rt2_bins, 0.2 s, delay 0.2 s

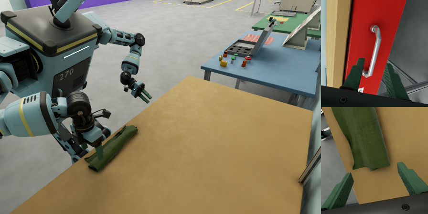R 465 -337 878, 1 -1 -100, 98 -21 1, 80. L 417 241 746, 86 -19 -47, -46 11 -88, 36. Base. Camera 895 -703 1438, -31 75 -58, 92 38 -1

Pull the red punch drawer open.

0 128 128 128 128 128 128 69 145 127 118 128 128 128 171 128 128 128
